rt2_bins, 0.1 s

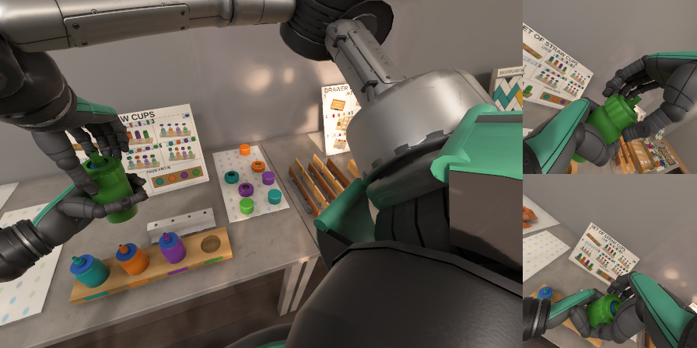R 419 -44 390, 1 5 -100, 92 -39 -1, 58, tips 14 11 125, 21 84 125, 4 83 126, -13 78 122, -28 80 109. L 398 -82 335, -44 -89 -11, -90 44 2, 11, tips 15 -27 122, 21 -59 123, 4 -48 122, -12 -54 120, -28 -67 108. Base. Head -44 42. Camera 67 -57 613, 52 -52 -68, -70 -72 1

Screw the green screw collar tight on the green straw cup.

0 128 128 128 129 127 159 80 128 124 128 128 129 128 128 129 128 128 134 128 128 134 128 127 128 128 128 128 119 255 128 128 128 128 128 128 128 128 128 128 128 128 128 128 128 128 128 128 128 128
